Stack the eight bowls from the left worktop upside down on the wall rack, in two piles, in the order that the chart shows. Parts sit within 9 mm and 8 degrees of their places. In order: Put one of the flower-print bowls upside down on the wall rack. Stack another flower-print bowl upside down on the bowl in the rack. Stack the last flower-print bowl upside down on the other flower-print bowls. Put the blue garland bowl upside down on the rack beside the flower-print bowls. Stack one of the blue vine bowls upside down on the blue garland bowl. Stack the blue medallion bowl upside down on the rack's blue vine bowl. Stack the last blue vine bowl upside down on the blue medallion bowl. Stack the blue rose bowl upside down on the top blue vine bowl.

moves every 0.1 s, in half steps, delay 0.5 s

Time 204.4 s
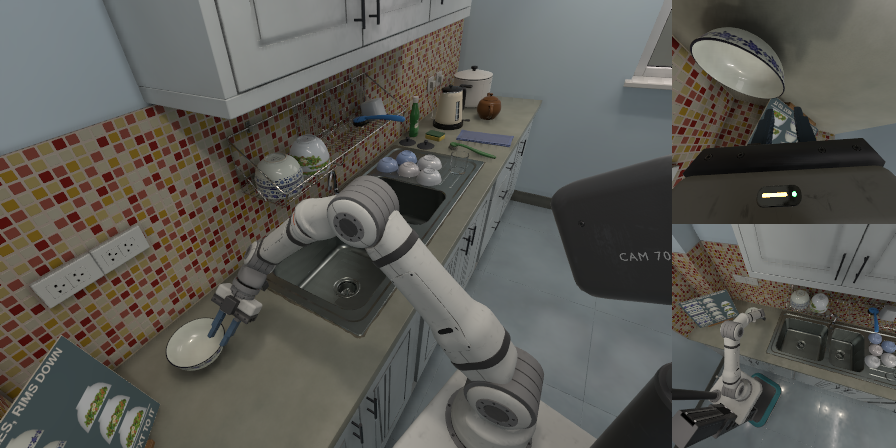C536 R414675377446567449583531453028e507578367

R500500500
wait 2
R493520497
R484540496501500498500
R480552496
R480548496
R483540495
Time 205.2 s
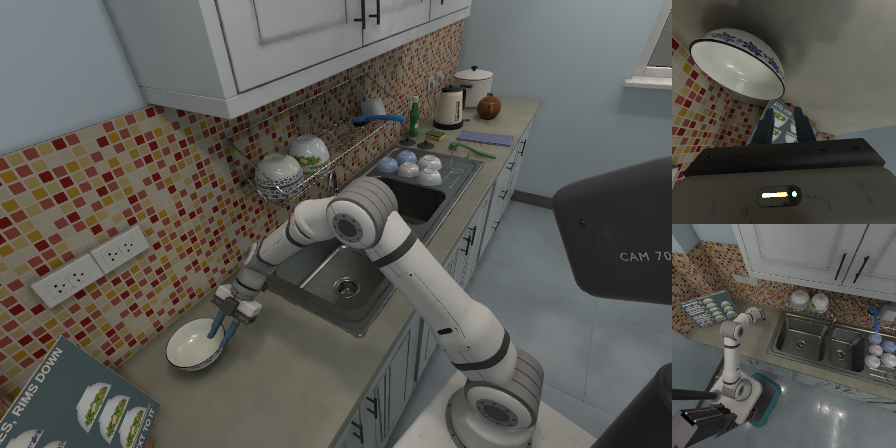C536 R414675377446567449583531453028e507578367

R486532496
R490522498
R494514499
hold
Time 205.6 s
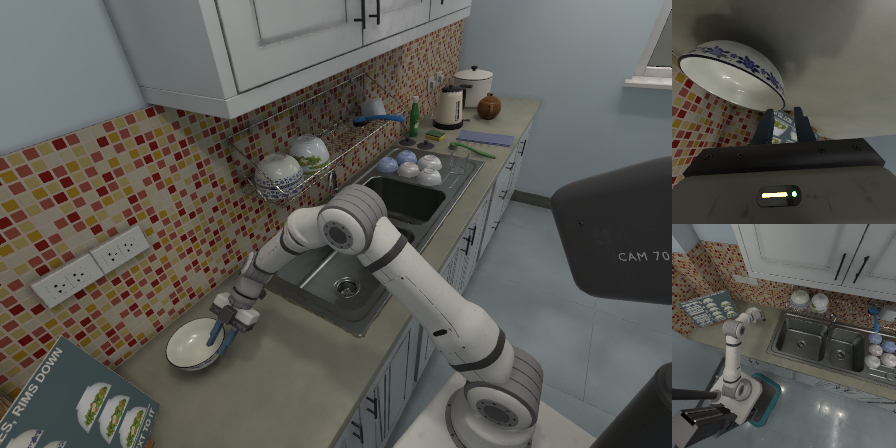C536 R410685376447568449583531454028e501584368

hold
R501500498500500500472
R501500498
hold
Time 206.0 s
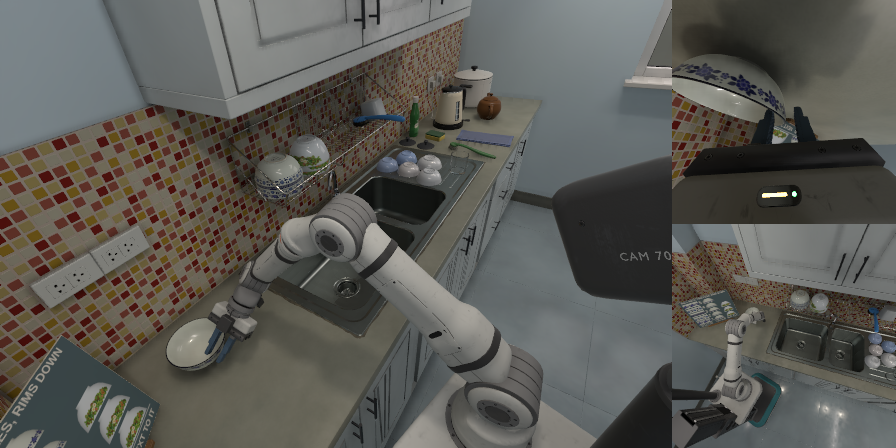C536 R408690375447568450583531454028e498587369

hold
hold
hold
R500498500
R502490501
